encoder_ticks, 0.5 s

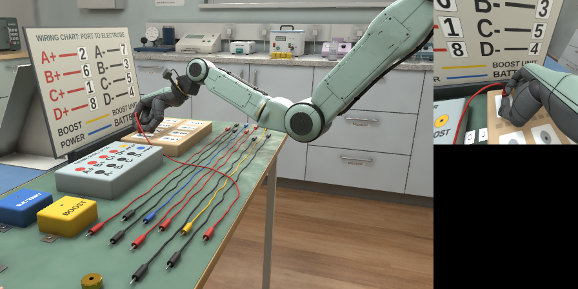R joints 14 31 81 16 -67 24, 812 -83 770, 26 45 -85, 88 -47 3, 0, tips 23 43 128, 26 67 131, 8 54 75, -13 52 68. Torso joints 463. Base. Camera 235 881 1084, 31 -90 -30, -94 -33 1
2211,2405,2973,2231,1285,2320,0,23,43,128,26,67,131,8,54,75,-13,52,68,463,0,0,2048

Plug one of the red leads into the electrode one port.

2207,2405,2966,2219,1287,2319,0,25,61,118,27,51,122,8,54,76,-13,52,68,462,0,0,2048
